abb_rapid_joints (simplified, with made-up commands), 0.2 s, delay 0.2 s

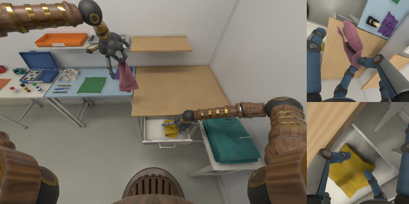R joints 50 76 -134 111 39 -54 -95, 561 -229 740, 24 1 -97, -97 -1 -24, 60, tips 0 -40 179, 146 0 158, 0 40 179, -146 0 157. L joints 53 109 -88 108 -85 68 128, 744 203 1263, 36 -12 -93, 35 94 1, 0, tips 0 11 176, 116 0 177, 1 -9 175, -115 0 177. Torso joints 421. Base. Head 0 52. Camera 113 0 1658, 61 0 -79, 0 -100 0
T_ROB_R: MoveAbsJ [50.3,75.6,-133.8,110.5,39.4,-54.5,-95.0], v10, fine, tool0;
T_ROB_R: g_MoveTo 59.8;
T_ROB_R: Set_thumb [0.0,-39.8,179.0];
T_ROB_R: Set_index [145.9,0.0,157.7];
T_ROB_R: Set_middle [-0.4,39.5,179.3];
T_ROB_R: Set_ring [-146.2,0.0,157.5];
T_ROB_L: MoveAbsJ [53.0,109.1,-88.2,108.4,-85.4,67.9,127.9], v10, fine, tool0;
T_ROB_L: g_MoveTo 0.0;
T_ROB_L: Set_thumb [0.0,10.7,175.8];
T_ROB_L: Set_index [115.9,0.1,177.2];
T_ROB_L: Set_middle [1.3,-8.9,174.7];
T_ROB_L: Set_ring [-115.0,0.0,177.3];
Set_torso [420.8];
Set_base [0.0,0.0,0.0];
Set_head [0.0,52.1];

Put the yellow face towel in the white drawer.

T_ROB_R: MoveAbsJ [50.0,75.1,-134.0,110.0,39.0,-54.5,-94.9], v20, fine, tool0;
T_ROB_R: g_MoveTo 60.0;
T_ROB_R: Set_thumb [0.0,-40.0,179.0];
T_ROB_R: Set_index [145.3,0.0,158.2];
T_ROB_R: Set_middle [-0.4,39.8,179.3];
T_ROB_R: Set_ring [-145.5,0.0,157.3];
T_ROB_L: g_MoveTo 0.5;
T_ROB_L: Set_thumb [0.0,-9.8,160.7];
T_ROB_L: Set_index [115.8,0.1,177.3];
T_ROB_L: Set_middle [-0.2,20.6,151.7];
T_ROB_L: Set_ring [-115.0,0.0,177.2];
